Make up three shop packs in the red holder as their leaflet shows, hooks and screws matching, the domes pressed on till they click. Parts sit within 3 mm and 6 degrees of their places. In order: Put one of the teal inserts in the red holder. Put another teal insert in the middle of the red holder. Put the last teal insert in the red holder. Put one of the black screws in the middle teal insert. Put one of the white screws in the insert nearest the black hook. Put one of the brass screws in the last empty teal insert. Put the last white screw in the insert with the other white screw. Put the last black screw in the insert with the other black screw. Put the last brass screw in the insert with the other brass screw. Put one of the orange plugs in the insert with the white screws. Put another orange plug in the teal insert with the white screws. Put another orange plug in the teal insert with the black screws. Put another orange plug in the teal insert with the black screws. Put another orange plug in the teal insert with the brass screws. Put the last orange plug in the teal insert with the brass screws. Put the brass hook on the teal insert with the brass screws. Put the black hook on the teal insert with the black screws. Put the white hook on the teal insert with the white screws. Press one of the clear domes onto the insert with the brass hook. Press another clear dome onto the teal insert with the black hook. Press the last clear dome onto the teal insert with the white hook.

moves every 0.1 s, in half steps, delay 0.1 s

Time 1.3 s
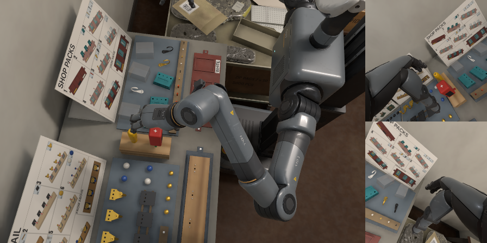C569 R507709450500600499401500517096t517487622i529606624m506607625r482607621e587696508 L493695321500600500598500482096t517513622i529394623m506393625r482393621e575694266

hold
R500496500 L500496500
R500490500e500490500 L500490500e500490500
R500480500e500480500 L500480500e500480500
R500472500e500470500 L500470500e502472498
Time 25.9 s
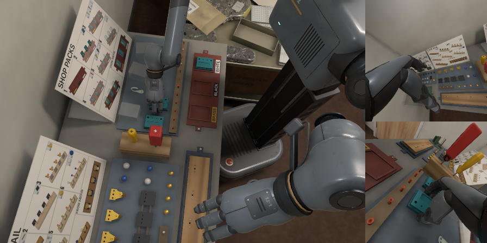C569 R492770372501600497495497400053t517511623i527580625m506580624r487540562e520664459 L531635260500600500594500534096t517513622i529394623m506393625r482393621e630634253

Rr500500497
hold
R502498501r500501497
R500484500
R502470501
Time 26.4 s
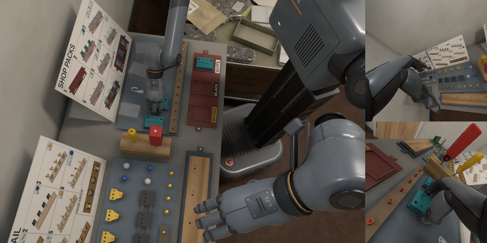C569 R492769372501600497495497400053t517511623i527580625m506580624r487541558e520663460 L531635260500600500594500534096t517513622i529394623m506393625r482393621e630634253

R507456503r500501499
R521448508
R549464523
R577488535500502500500
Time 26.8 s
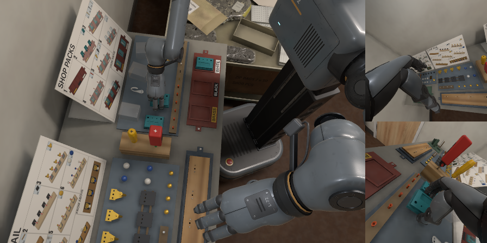C569 R497759374500600497495497400053t517511623i527580625m506580624r487542557e523659468 L531635259500600500594500534096t517513622i529394623m506393625r482393621e630634253

R589498542500504500500
R593500543
R593502543
R592504541501502498500
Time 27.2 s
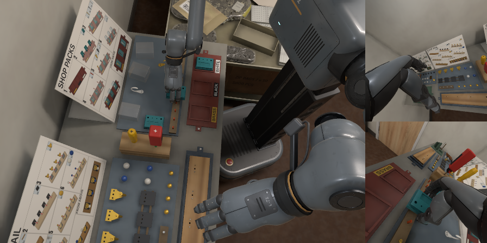C569 R514758382500600497493497400053t517511623i527580625m506580624r487542557e537662481 L531635260500600500594500534096t517513622i529394623m506393625r482393621e630634253

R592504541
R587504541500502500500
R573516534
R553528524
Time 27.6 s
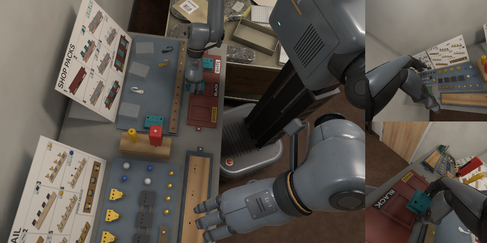C569 R533759391500600497491497400053t517511623i527580625m506580624r487542557e552664490 L531635259500600500594500534096t517513622i529394623m506393625r482393621e630634253

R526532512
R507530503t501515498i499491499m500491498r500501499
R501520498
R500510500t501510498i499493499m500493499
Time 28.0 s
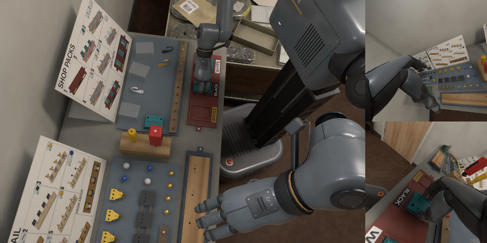C569 R539765393500600497491497400028t518526622i526572624m506571623r486543557e556667490 L531635260500600500594500534096t517513622i529394623m506393625r482393621e630634253

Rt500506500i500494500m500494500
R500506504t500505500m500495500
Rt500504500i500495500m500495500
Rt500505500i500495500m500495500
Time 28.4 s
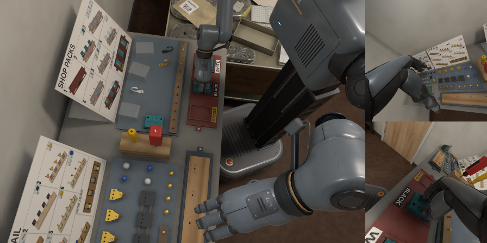C569 R539766394500600497491497400012t518535621i525564623m506563622r486543556e555667490 L531635260500600500594500534096t517513622i529394623m506393625r482393621e630634253

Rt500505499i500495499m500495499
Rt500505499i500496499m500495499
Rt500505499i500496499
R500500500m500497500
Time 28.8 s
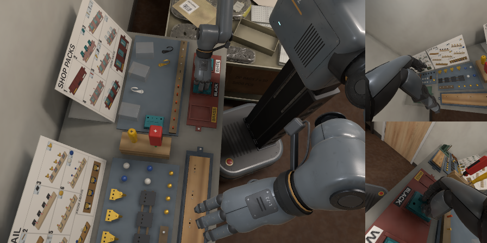C569 R539766394500600497491498400003t518538620i525559622m506558621r486543556e555667490 L531635260500600500594500534096t517513622i529394623m506393625r482393621e630634253

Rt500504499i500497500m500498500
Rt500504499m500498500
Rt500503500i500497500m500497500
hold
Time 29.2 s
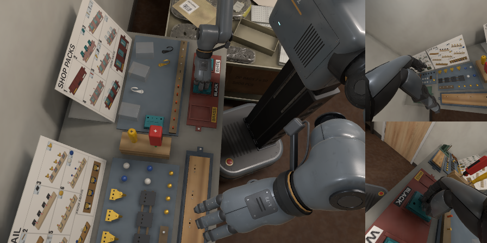C569 R538766394500600497491497400000t518543619i524556622m506555621r486543556e556667490 L531635260500600500594500534096t517513622i529394623m506393625r482393621e630634253

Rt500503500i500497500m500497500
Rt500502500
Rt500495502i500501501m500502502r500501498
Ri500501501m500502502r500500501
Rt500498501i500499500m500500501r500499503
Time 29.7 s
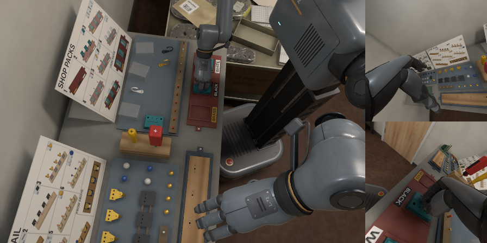C569 R538766394500600497491497400000t518542621i524556624m506554623r486544555e555667490 L531635260500600500594500534096t517513622i529394623m506393625r482393621e630634253

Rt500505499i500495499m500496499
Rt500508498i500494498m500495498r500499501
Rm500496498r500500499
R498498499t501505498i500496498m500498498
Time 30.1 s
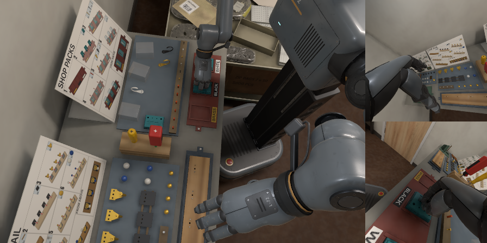C569 R539766394500600497491497400000t517544621i524554624m506551623r487542558e555667490 L531635260500600500594500534096t517513622i529394623m506393625r482393621e630634253

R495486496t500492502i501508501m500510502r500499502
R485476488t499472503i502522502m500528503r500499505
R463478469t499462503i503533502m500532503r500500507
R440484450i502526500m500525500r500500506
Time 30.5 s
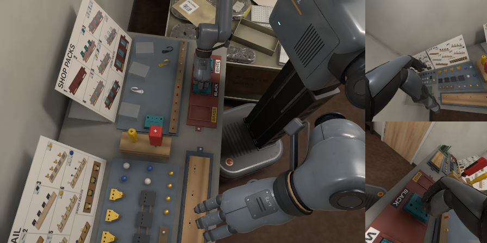C569 R536762392500600497491497400024t517528624i525569625m506569625r487541561e551666489 L531635260500600500594500534096t517513622i529394623m506393625r482393621e630634253

R428488441m500514499r500499505
R425492438
R425492438500502500500r500499501
R425492438
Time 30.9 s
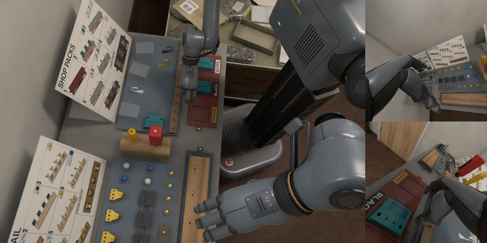C569 R520760378500600497491498400067t517505624i527588625m506589625r487540567e538669478 L531635259500600500594500534096t517513622i529394623m506393625r482393621e630634253

R425492438
R425492438
R425492438
R426492440
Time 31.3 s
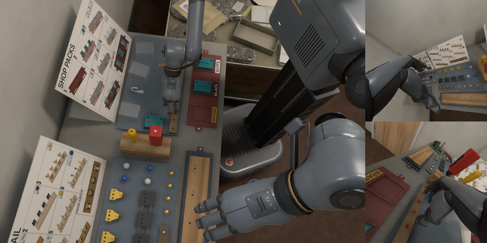C569 R504759365501600498491498400067t517505624i527589625m506589625r487540567e526669464 L531635260500600500594500534096t517513622i529394623m506393625r482393621e630634253

R431492444499502502500
R441494452
R458496465
R472500477
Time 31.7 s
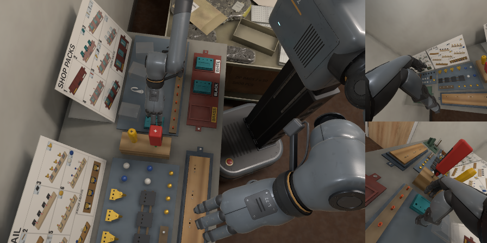C569 R490758353500600498490498401067t516505624i527589625m506589625r487540567e519668451 L531635259500600500594500534096t517513622i529394623m506393625r482393621e630634253

R486504491
R494504498
R500504500
hold
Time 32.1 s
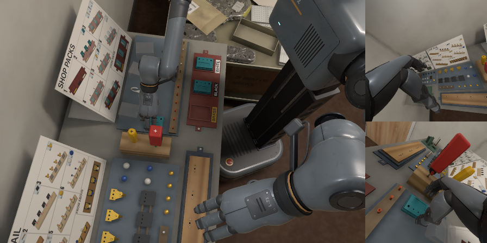C569 R487758351500600498490498401067t517505624i527589625m506589625r487540567e519669449 L531635260500600500594500534096t517513622i529394623m506393625r482393621e630634253

hold
hold
R503514499
R504530495
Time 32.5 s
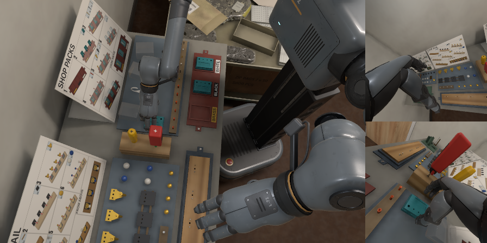C569 R487761350500600498490498401067t517505624i527589625m506589625r487540567e519669449 L531635260500600500594500534096t517513622i529394623m506393625r482393621e630634253

R503540497
R503544499
R502536501
R500522500
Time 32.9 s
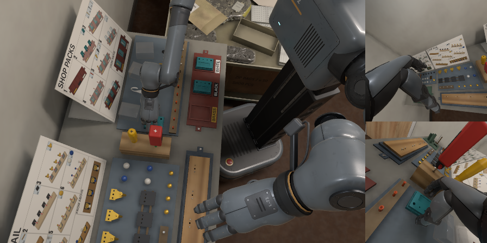C569 R488769350500600498490498401067t517505624i527589625m506589625r487540567e520673445 L531635259500600500594500534096t517513622i529394623m506393625r482393621e630634253

R500510500
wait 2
Rt500502500i500498500m500497500
Rt501504500i500495500m500495500
R500502500498500499500m500495500
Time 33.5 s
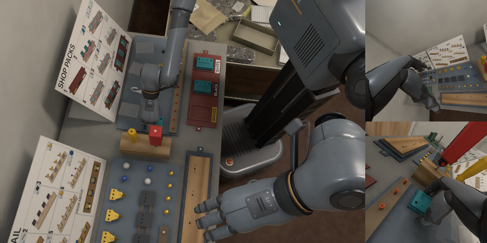C569 R488770350500600498490498401066t516505624i527588625m506587625r487540567e520674444 L531635260500600500594500534096t517513622i529394623m506393625r482393621e630634253

Ri500495500m500495500
Rt500504500i500495500m500495500
Rt500505500i500495500m500495500
Ri500495500m500495500
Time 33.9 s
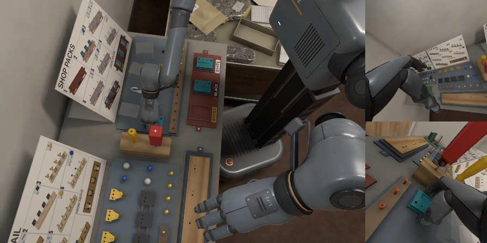C569 R488770350500600497490498401058t516506624i527581625m506581625r487540567e520674444 L531635260500600500594500534096t517513622i529394623m506393625r482393621e630634253

Ri500495500m500495500
Rt501501500i500499500m500499500
Rt501508500i500498500m500498499r500500499
Rt501515500i500496500m500496499r500500497
Rt501519499i500493499m500494498
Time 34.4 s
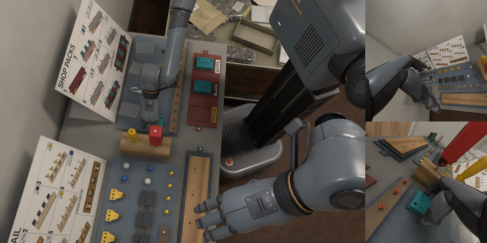C569 R488770350500600497490498401054t516507624i526578625m506578624r487540566e520674444 L531635260500600500594500534096t517513622i529394623m506393625r482393621e630634253

Rr500500497
Rt501518499i499492499m500492499r500500497
Rm500492499r500500497
Rr500500497
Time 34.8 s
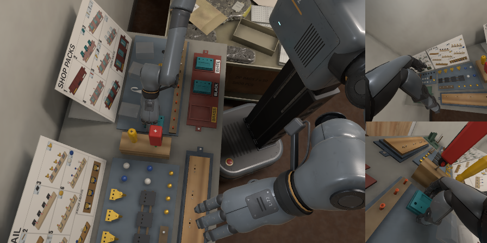C569 R488770350500600498490498401053t516508624i526578625m506577625r487540562e520674444 L531635260500600500594500534096t517513622i529394623m506393625r482393621e630634253

Rr500500497
R500498500
R500484500r500501498
R502466501
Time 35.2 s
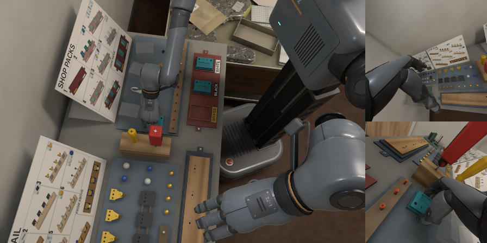C569 R488768350500600497490497401053t516508624i526578625m506578625r487540559e520673445 L531635259500600500594500534096t517513622i529394623m506393625r482393621e630634253

R514452503
R531450509m500492498r500501499
R564468517
R591490525
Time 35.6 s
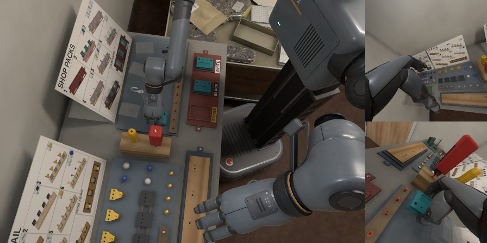C569 R495759352500600497490497401053t516508624i526578625m506578625r487542557e522672454 L531635259500600500594500534096t517513622i529394623m506393625r482393621e630634253

R604502530
R606502531
R607502529
R605502528
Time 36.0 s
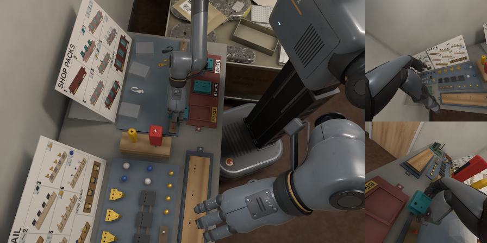C569 R518759359500600497489497401053t516508624i526578625m506578625r487542557e535678467 L531635260500600500594500534096t517513622i529394623m506393625r482393621e630634253

R596508527501498498500e551518536
R581518524e544516525
R551530513e535520509
R519536505500500500500e520520497
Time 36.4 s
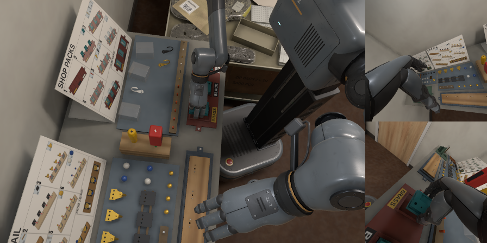C569 R535762364500600497490497401053t516508624i526578625m506578625r487542557e545683473 L531635260500600500594500534096t517513622i529394623m506393625r482393621e630634253

R504528501e507512494
R500516500
hold
R500502500
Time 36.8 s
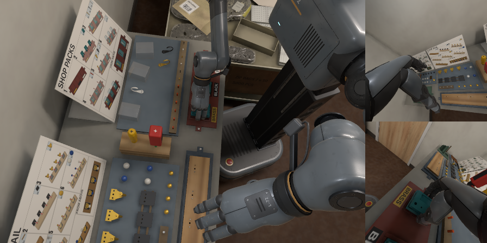C569 R536767364500600497490497401053t516508624i526578625m506578625r487542557e546684472 L531635259500600500594500534096t517513622i529394623m506393625r482393621e630634253

hold
hold
hold
R500502496511500506500
R499504491519500511500
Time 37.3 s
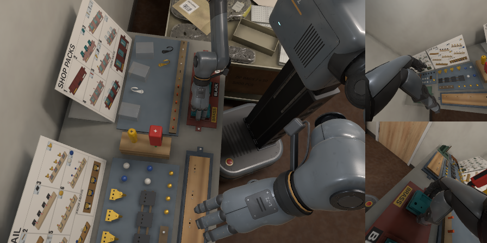C569 R535767364500600498490498401053t516508624i526578625m506578625r487542557e546685470 L531635260500600500594500534096t517513622i529394623m506393625r482393621e630634253

R498504493515500510500
R499506497509500505500
R501504498
R503502499t502518499r500501499
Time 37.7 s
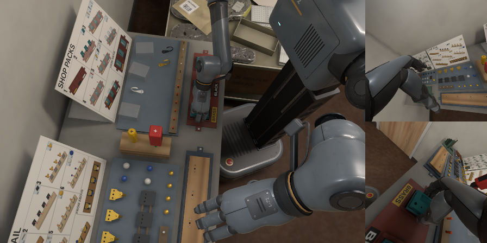C569 R535768363494600508490507401053t516508624i526577625m506577625r487542557e546687467 L531635259500600500594500534096t517513622i529394623m506393625r482393621e630634253

R503502497
R506502496
R503506497494500498500
R500508500489500494500
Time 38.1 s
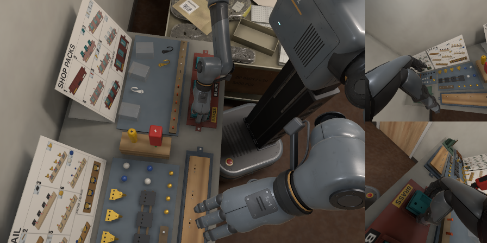C569 R536768362494600507490506401053t516508624i526578625m506577625r486543556e547688467 L531635260500600500594500534096t517513622i529394623m506393625r482393621e630634253

R499506504488500491500
R498506506488502493500t502514499i500494499m500494499
R498506506493502495500t501505500i500498500m500498500
Rt500499500i500501500m500501500
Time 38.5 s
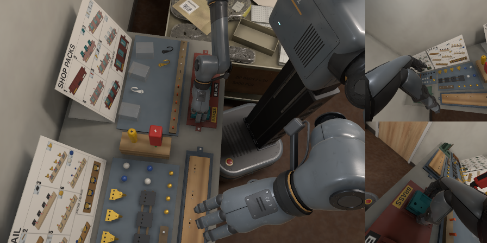C569 R535769362499600498489498401053t516508624i526577625m506577624r486543556e547687470 L531635260500600500594500534096t517513622i529394623m506393625r482393621e630634253

Rt500499500i500501500m500501500
Rt500498500i500502500m500502500
Rt500498500i500502500m500503501
Rt500495500i501507500m500508501r500499502
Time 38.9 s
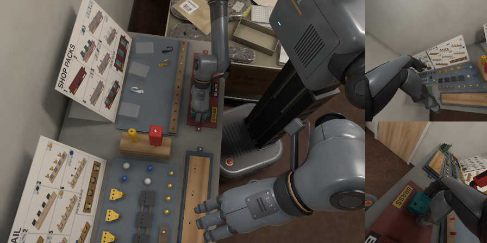C569 R535769362499600498489498401057t516505624i526579625m506578624r486543556e547687470 L531635260500600500594500534096t517513622i529394623m506393625r482393621e630634253

Rt501495500i501508500m500512501r500499505
Rt501497500m500513501r500499505
Rt501501500r500499505
Rt500504500m500500499r500499505
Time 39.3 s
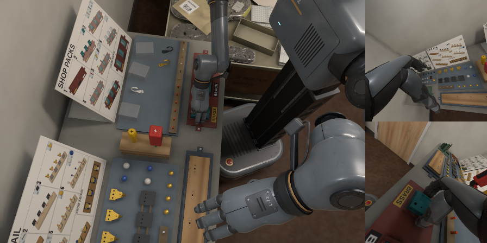C569 R535770363499600498489498401071t517501624i527587625m506590625r487542561e547687470 L531635260500600500594500534096t517513622i529394623m506393625r482393621e630634253

Rt500505500m500497500r500499505
hold
Rt500504500
hold
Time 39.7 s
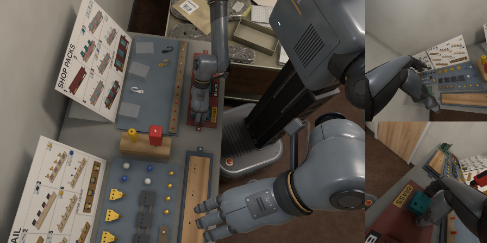C569 R535769363499600498489498401067t517504624i527587625m506588625r487540566e547687470 L531635260500600500594500534096t517513622i529394623m506393625r482393621e630634253

Rt500504500
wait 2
R501492498t501503500
R501482498
R500474500t500501500
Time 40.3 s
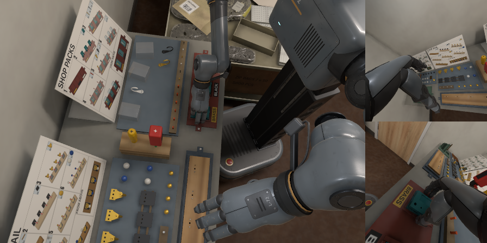C569 R535768362499600498489498401064t517507623i527587625m506588625r487540567e547686470 L531635260500600500594500534096t517513622i529394623m506393625r482393621e630634253

R500468500t500499500
R500472500t500498500
R499482502
R500492500
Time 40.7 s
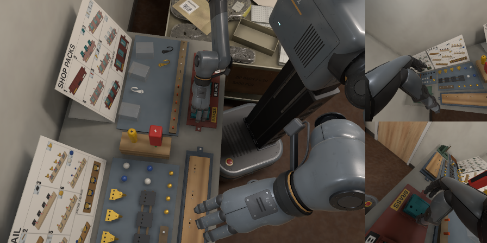C569 R535762362499600498489498401064t517507623i527587625m506588625r487540567e545684472 L531635260500600500594500534096t517513622i529394623m506393625r482393621e630634253

hold
hold
Rt500499500i500501500m500499500
Rt500495501i501506501m500488496
Rt500489500i501512500m500466480
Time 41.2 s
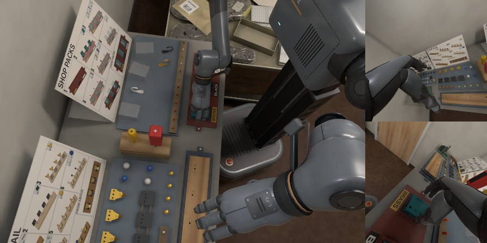C569 R535762362499600498489498401065t517505624i527588625m506587625r487540567e545684472 L531635259500600500594500534096t517513622i529394623m506393625r482393621e630634253

Rt500485499i501514499m500461463
Rt500487498i501511498m500472460
Rt500492498
hold
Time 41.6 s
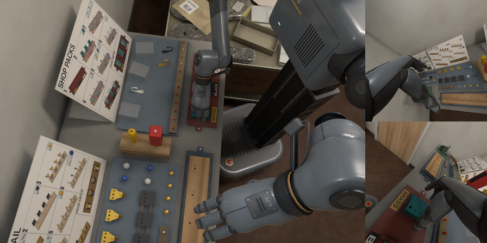C569 R535762362499600498489498401069t517489623i529604624m506545584r487540567e545684472 L531635260500600500594500534096t517513622i529394623m506393625r482393621e630634253

Rm500499494
hold
hold
hold
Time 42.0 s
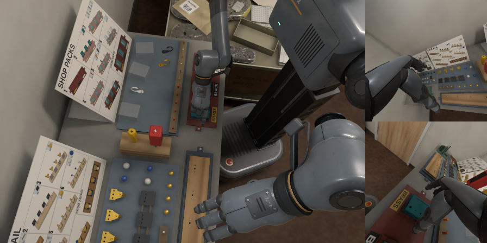C569 R535762362499600498489498401070t517487622i529605624m506544575r487540567e545684472 L531635260500600500594500534096t517513622i529394623m506393625r482393621e630634253

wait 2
R500488506t500509502i499493502
R497480518499504502500t500515502i499487502
R490486550502514507500t500517497i499485499
R485498580503522510500t500512494i499490497
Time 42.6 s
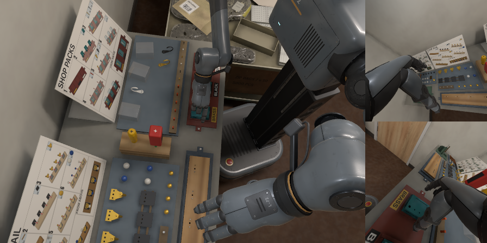C569 R534759365498600498486498401054t517498624i528595626m506544575r487540567e549681477 L531635259500600500594500534096t517513622i529394623m506393625r482393621e630634253

R484504594502526511500t500511487i499491490
R483506596501528513500t500511487i499489485
R481506597503528514500t500511491i499489488
R481506596503528514500t500510496i499490494
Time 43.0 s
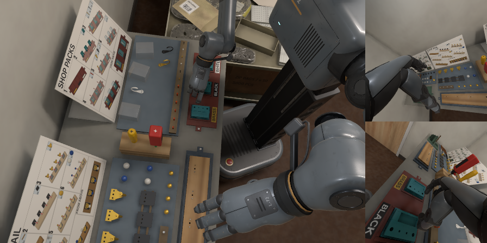C569 R530760386489599501467497406030t517515610i527579612m506544575r487540567e565675489 L531635260500600500594500534096t517513622i529394623m506393625r482393621e630634253

R481506596503528514500t500510499i499490499
R481508597504528512500t500511499i499488499
R479508597504528512500i499492499
R480506595503528514500i499495500
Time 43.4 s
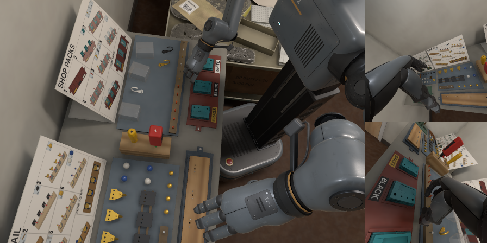C569 R525761408481598506448496415011t517527608i526566609m506544575r487540567e584670495 L531635259500600500594500534096t517513622i529394623m506393625r482393621e630634253

R479506597503530514500t501500500i500499500
R479506597503530514500t501495500i500496499m500500499r500500499e592500487
R479506597503528514500t500497500i500498500r500499500
R480508595501528513500t500503500
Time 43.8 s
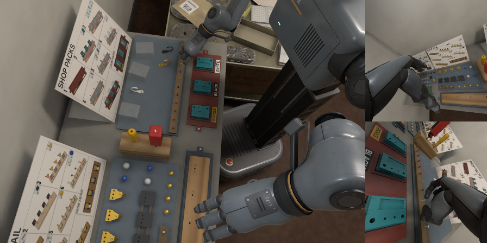C569 R520762430474596513431491428009t518527608i525562608m506544575r487540566e603670493 L531635260500600500594500534096t517513622i529394623m506393625r482393621e630634253

R482508583502524511500t499504500r500500501
R486506567503520510500t500501500i500499500
R490508543502514505500t500502499i500496498m500500499r500501499
R496512522501508503500t500501500i500500499m500500501r500500499
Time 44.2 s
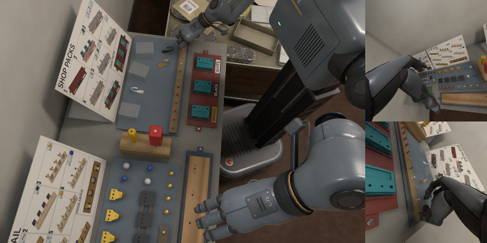C569 R517763447470593519420487441006t517530608i525561609m506544574r487540567e616673486 L531635260500600500594500534096t517513622i529394623m506393625r482393621e630634253

R497508507t500502499i500499499m500500501
R497504501t500501500i500502501r500500501
R498502499
R500502500
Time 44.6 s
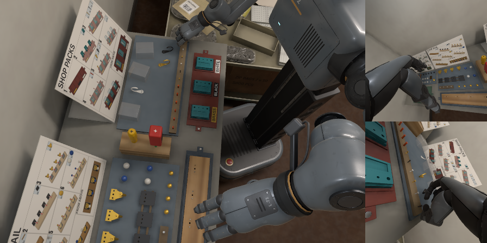C569 R516765448470593520419486443004t517532607i525560608m506544575r487540567e617675484 L531635260500600500594500534096t517513622i529394623m506393625r482393621e630634253

hold
hold
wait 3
R499508502
R500516504
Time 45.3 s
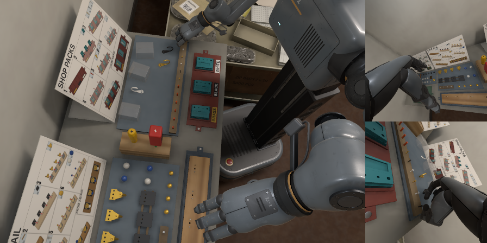C569 R516765448470593520419486443004t517532607i525561609m506544575r487540567e617676484 L531635260500600500594500534096t517513622i529394623m506393625r482393621e630634253

R500518506500502500500
R500518506
R499516504
R500512500
